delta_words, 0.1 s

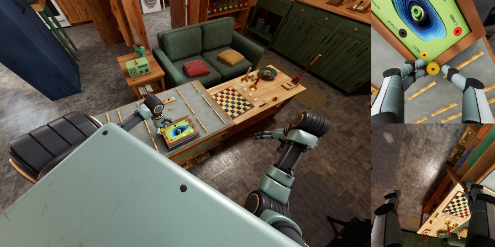R 427 580 243, 8 99 13, -85 0 53, 126, tips 0 -75 146, 12 74 147, -12 74 147. L -145 670 372, 0 100 0, -24 0 -97, 33, tips 0 26 146, 12 -24 147, -12 -24 146. Base. Head 32 58. Camera 757, 0 85 53, 100 0 0

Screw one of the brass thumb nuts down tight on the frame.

R right 0t500500500i500500500m500500500 L right 0 ccw 29 open 1t500500500i500499500m500500500 B500500500
